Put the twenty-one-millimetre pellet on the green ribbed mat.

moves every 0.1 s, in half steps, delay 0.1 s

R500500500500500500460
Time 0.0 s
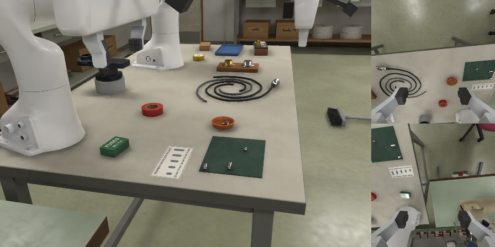C524 R476526366500600501466500406080e406429451 L570542459500600500466500406080e510455557

R505506511500498500460
R516514530500496500460
R530526552499492498461
R543536570499488498500
R545542580500488500500
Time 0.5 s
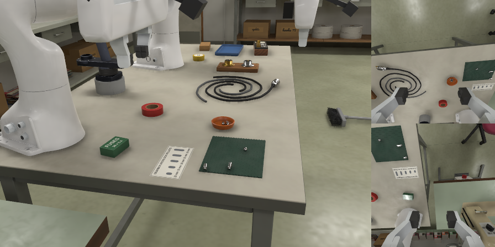C524 R481531375500600500470500405036e405429452 L570542459500600500466500406080e510455557

R547544584500486500500
R547546584500486500500
R547546584500486500500
R546546582502486499500
R548548581501486497500
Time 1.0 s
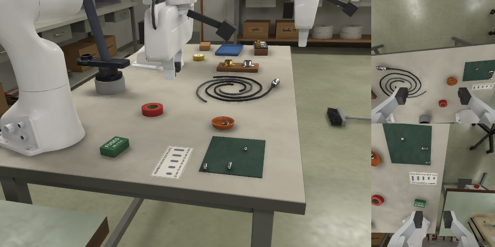C524 R494543398499600499483499401033e408429451 L570542459500600500466500406080e510455557

R548550581501486497500
R546550582502486499500
R545552580502486499500
R546554578502486499500
R546556578501486497500
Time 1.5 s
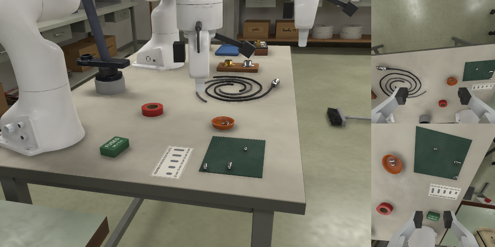C524 R506557420499600500496500400033e421428444 L570542459500600500466500406080e510455557

R544560577501486497500
R543564575502486499500
R540570570502486499500
R535570559502488499500
R526564543502490499500
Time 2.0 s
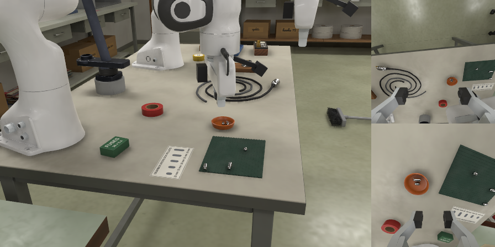C524 R517574441499600499509500400033e444433434 L570542459500600500466500406080e510455557

R516552526501492497500
R508542512501494497500
R503526503
R500510500
hold
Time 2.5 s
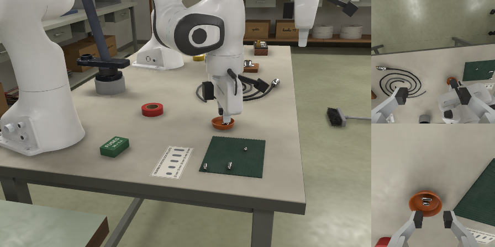C524 R520586446500600500514500401033e459441431 L570542459500600500466500406080e510455557

hold
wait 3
R499504498500508500500
R497508497500518500500
R497512497500522500500
R497512497500520500500
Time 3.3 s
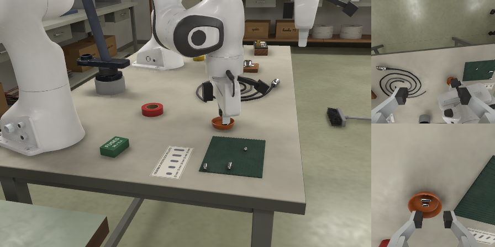C524 R520586445500600500507500400033e460442431 L570542459500600500466500406080e510455557

R497512499
R498512501500502500500
R499510503
R501506502
R501504502
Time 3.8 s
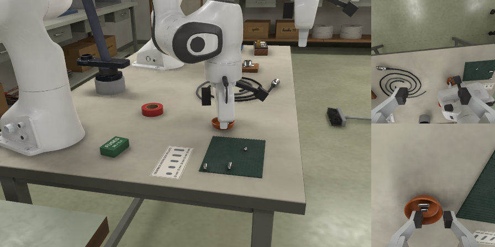C524 R520590445500600500498500400033e463444432 L570542459500600500466500406080e510455557

R501504502
hold
R498502501500500500477
hold
hold
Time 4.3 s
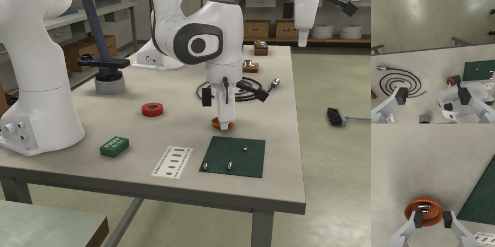C524 R520590446500600500498500400033e463444432 L570542459500600500466500406080e510455557

hold
hold
hold
R500500500
R500496500
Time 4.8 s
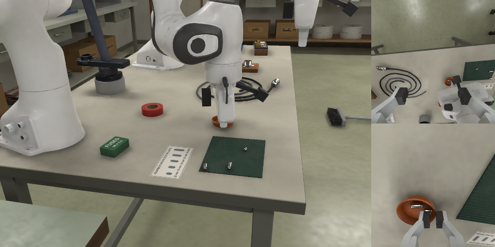C524 R520590446500600500498500400009e463444432 L570542459500600500466500406080e510455557

R504490500500500500524
R512486501
R515490500
R518496501
R512500501
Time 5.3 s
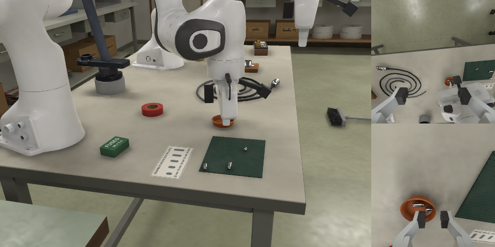C524 R522588446500600500498500400030e462443432 L570542459500600500466500406080e510455557

R504500500
hold
hold
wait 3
R501506502500498500500
R501512502
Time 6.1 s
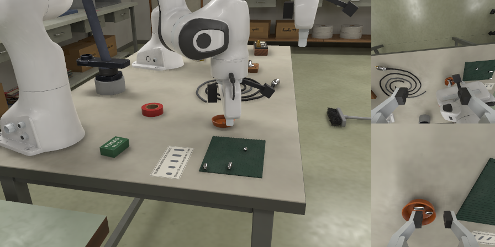C524 R523588446500600500498500400033e462443431 L570542459500600500466500406080e510455557

R501514502500498500500
R500508500500502500500
R496504500500514500500
R491502500500528500500
R487502501500534500500
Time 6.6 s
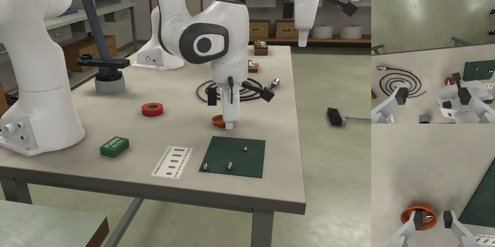C524 R523590446500600500492500400033e464445432 L570542459500600500466500406080e510455557

R488502503500536500500
R490502502500536500500
R488502503500532500500
R487502506500520500500
R487502506
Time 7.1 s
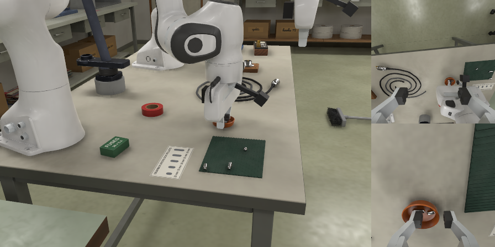C524 R520590447500600501461501408033e463444435 L570542459500600500466500406080e510455557

R485502507
R487502506
R491502504
R493502503
R495496502
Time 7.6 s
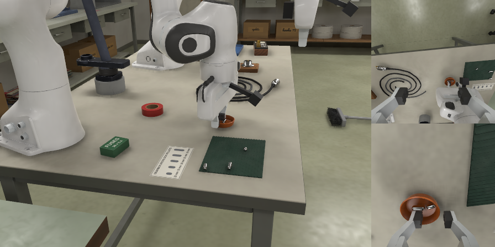C524 R517590448501600500460501409033e462443436 L570542459500600500466500406080e510455557

R498490501498502501500
R504486505498516501500
R509486511501528502478e491494500
R518490516500536500500
R523496521500542500500
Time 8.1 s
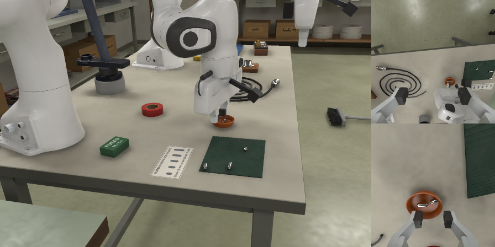C524 R518587450500600500446500416029e460441437 L570542459500600500466500406080e510455557

R514500516500562500500
R504500505500584500500
R502498499502596499500
R500498500502600499500
R500500500500598500500
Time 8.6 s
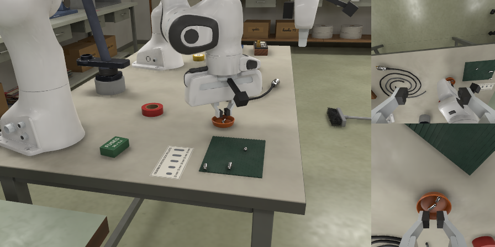C524 R521587452500600501403500475011e461442443 L570542459500600500466500406080e510455557

R500500500500590500500
R500500500500566500500e495502533
R500500500498542501500e495502533
R501500502498520501500e498502519
R500500500
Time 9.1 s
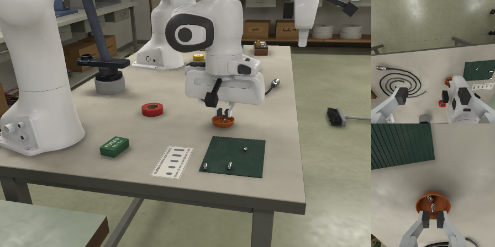C524 R520587452500600500409500541011e460442450 L570542459500600500466500406080e510455557

hold
hold
hold
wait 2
R500506500
R500514500500498500500
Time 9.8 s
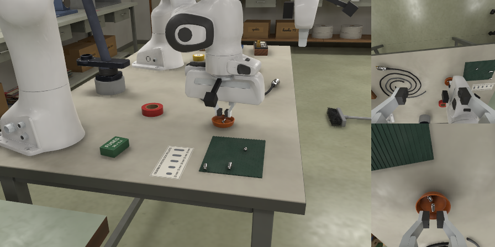C524 R521587452500600500408500540011e459442451 L570542459500600500466500406080e510455557

R500518500e514512511
R500516500e511510515
R500512500e509508511
R498510501e506506508
hold
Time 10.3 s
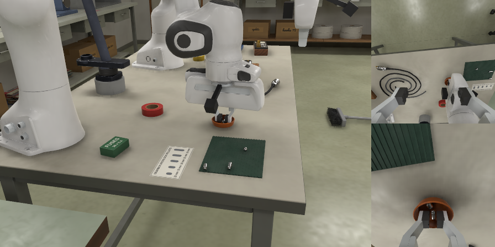C524 R520591452500600500408500540011e463445453 L570542459500600500466500406080e510455557

hold
hold
R500500500500500500489
hold
hold
hold
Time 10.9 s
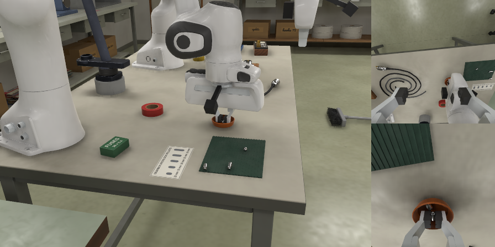C524 R520592453500600500408500540006e463445454 L570542459500600500466500406080e510455557

hold
R500494500
R500484500e485490507
R500474500e474484510
R500470500e471482504
R500478500e480488500
hold
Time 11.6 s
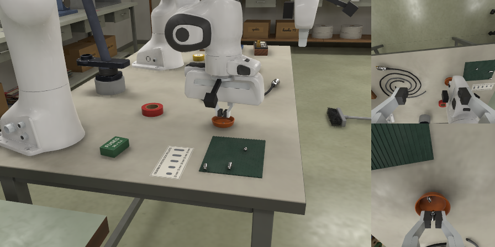C524 R520586453500600500408500539006e458442455 L570542459500600500466500406080e510455557

hold
hold
R500494480500498500500
R501486458500494500500
R501484436502492499500
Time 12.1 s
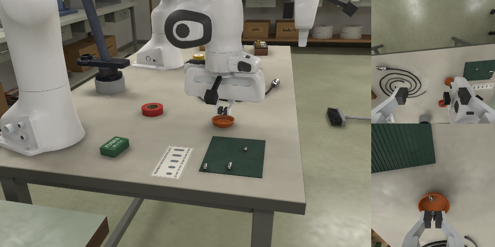C524 R520585449500600500408500538006e457441454 L570542459500600500466500406080e510455557

R498488419500490500500 L500500500
R499498410500490500500
R500510412498490501500
R499524430498490501500
R500532452500492500500
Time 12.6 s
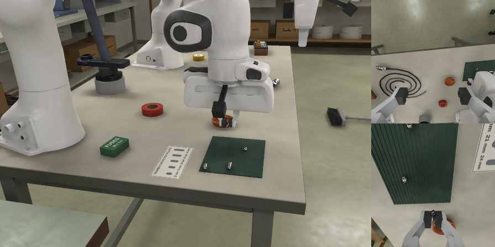C524 R521584427500600500404500528006e458440445 L570542459500600500466500406080e510455557

R501532473500494500500
R499528489
R499520498
R499512498
hold
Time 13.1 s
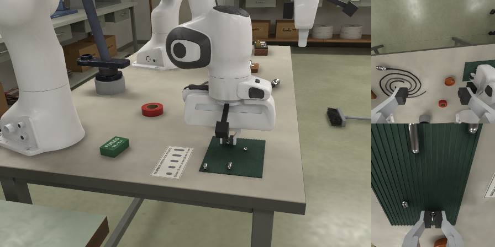C524 R520591422499600500403499525006e465445441 L569542459500600500466500406080e510455557

R500500500500498500500
hold
hold
R500500500500500500514
hold
hold
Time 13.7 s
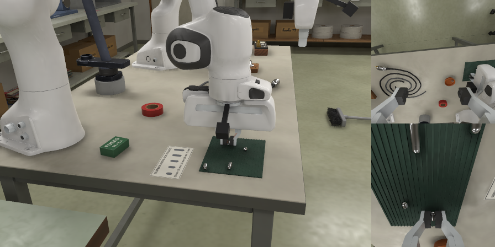C524 R521592422500600500403500524006e466445441 L570542459500600500466500406080e510455557

hold
hold
hold
R500494500
R500484500
R501462502500500500540
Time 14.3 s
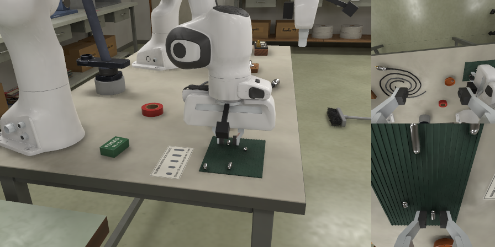C524 R520591422500600500403500524020e465445441 L570542459500600500466500406080e510455557

R501434502500500500540
R500414500500500500540
R500404500500500500540
R500412500500500500532
R500428500
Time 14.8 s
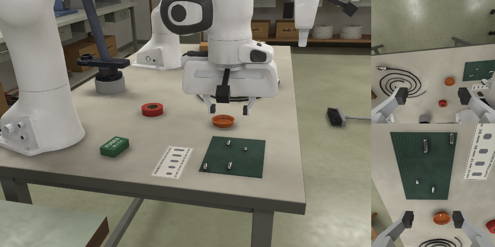C524 R521570422500600500403500524069e448435440 L570542459500600500466500406080e510455557

R498454501
R500480500
hold
hold
hold
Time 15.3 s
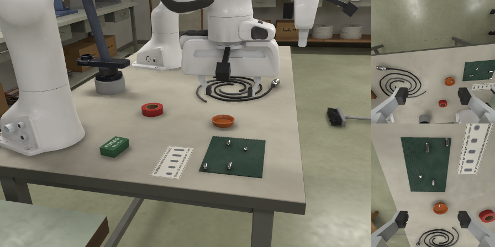C524 R521562422500600500403500524080e437431437 L569542459500600500466500406080e510455557

hold
R500500500
hold
hold
hold
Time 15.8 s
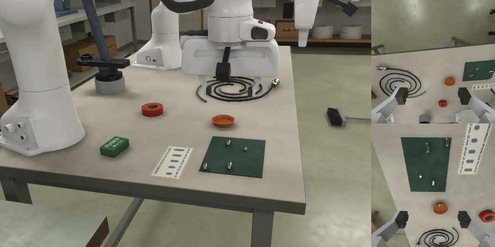C524 R521562422500600500403500524080e438431437 L570542459500600500466500406080e510455557

done
